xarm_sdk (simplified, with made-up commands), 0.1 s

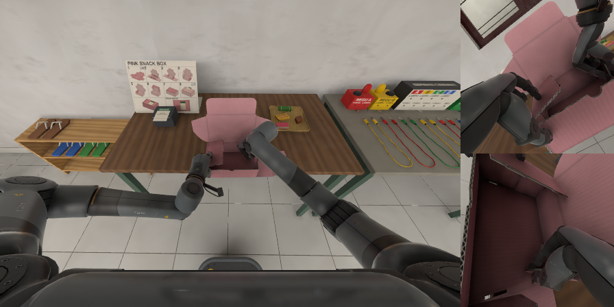R 594 -86 811, -2 -23 -97, 64 74 -19, 0, tips 9 33 123, 23 43 122, 6 45 64, -14 43 55. L 507 93 866, 52 -8 -85, -86 -2 -51, 38, tips 17 -8 124, 27 -83 125, 6 -44 70, -13 -42 62. Base. Head 0 52. Camera 121 1 1426, 62 0 -78, 0 -100 0
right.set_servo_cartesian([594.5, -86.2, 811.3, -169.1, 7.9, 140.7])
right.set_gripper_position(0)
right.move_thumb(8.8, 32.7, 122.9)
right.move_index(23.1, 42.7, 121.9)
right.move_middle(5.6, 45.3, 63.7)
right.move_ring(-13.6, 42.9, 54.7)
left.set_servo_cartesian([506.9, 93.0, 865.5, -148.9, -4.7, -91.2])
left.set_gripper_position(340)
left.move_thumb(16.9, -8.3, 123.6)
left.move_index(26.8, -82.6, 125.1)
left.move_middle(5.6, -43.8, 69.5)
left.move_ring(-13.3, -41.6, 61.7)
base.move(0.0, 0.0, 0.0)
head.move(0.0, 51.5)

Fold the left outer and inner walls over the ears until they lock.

right.set_servo_cartesian([591.6, -89.4, 794.3, -167.9, 5.9, 140.4])
right.move_thumb(18.8, 56.5, 115.5)
right.move_index(22.7, 29.6, 114.7)
right.move_middle(5.6, 45.2, 63.8)
right.move_ring(-13.3, 41.7, 56.8)
left.set_servo_cartesian([509.3, 88.9, 860.3, -153.1, -5.0, -95.4])
left.set_gripper_position(198)
left.move_thumb(17.2, -12.5, 123.6)
left.move_index(26.3, -77.1, 124.6)
left.move_middle(5.6, -43.8, 68.9)
left.move_ring(-13.3, -41.7, 61.6)
